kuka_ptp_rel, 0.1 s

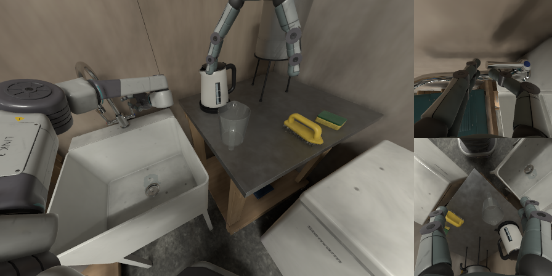R joints 154 8 -95 79 139 -101 -16, 487 51 1248, 0 0 -100, 0 100 0, 126, tips 0 -75 146, 12 74 147, -12 74 147. L joints 123 46 -128 69 -145 100 -72, 670 648 1003, 1 99 -16, -1 -16 -99, 14, tips 0 18 139, 12 -13 156, -12 -13 156. Torso joints 173. Camera 202 31 1339, 66 28 -70, 32 -94 -7

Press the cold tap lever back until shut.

R: PTP_REL {A1 -0.04, A2 -0.08, A3 -0.01, A4 -0.11, A5 -0.03, A6 -0.02, A7 -0.03}
L: PTP_REL {A1 -0.09, A2 -0.02, A3 0.01, A4 -0.13, A5 0.00, A6 -0.10, A7 0.00}
L: GRIP(14.7)
L: SET_thumb({thumb_x 0.0, thumb_y 5.9, thumb_z 3.3})
